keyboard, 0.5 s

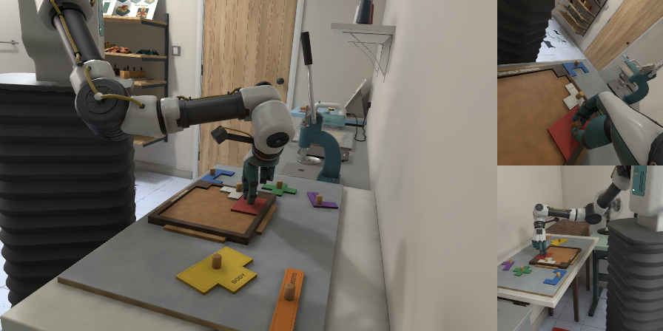R 30 315 769, 0 100 3, -12 -3 99, 9, tips 15 34 124, 24 59 126, 6 58 126, -10 43 56, -22 42 51. Base. Camera 1204, 2 30 95, 100 -8 0

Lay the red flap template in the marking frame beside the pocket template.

> r11 z14 thumb 0 -9 0 index 0 9 0 middle 0 10 0 ring 0 -2 4 little 0 -1 3
